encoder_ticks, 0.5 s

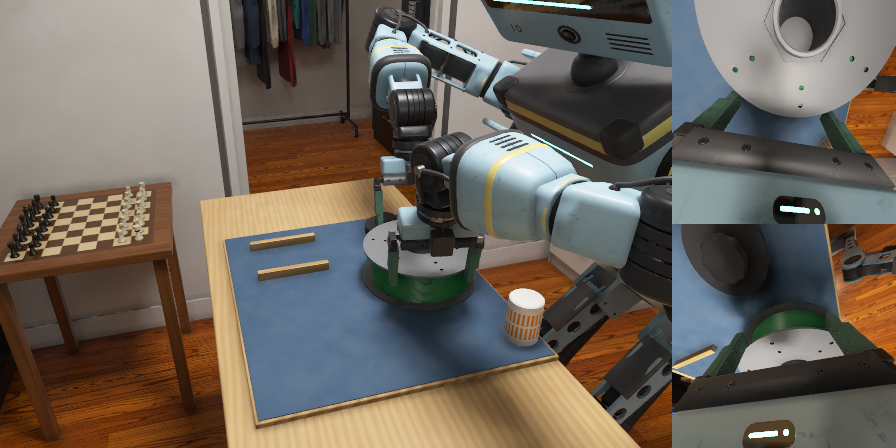R joints 151 36 -113 126 -75 59 7, 408 -87 76, 4 23 -97, -97 23 1, 110. L joints 135 36 -97 113 105 -77 -27, 449 94 75, -5 -18 -98, -98 22 1, 110. Torso joints 325. Base. Camera 770 747 543, -22 -86 -46, -97 26 -2
3762,2458,765,3483,1190,2724,2125,110,3581,2456,946,3338,3237,1171,1743,110,325,0,0,2048

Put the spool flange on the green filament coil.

3770,2488,750,3492,1199,2738,2070,106,3590,2480,955,3339,3251,1156,1723,110,325,0,0,2048
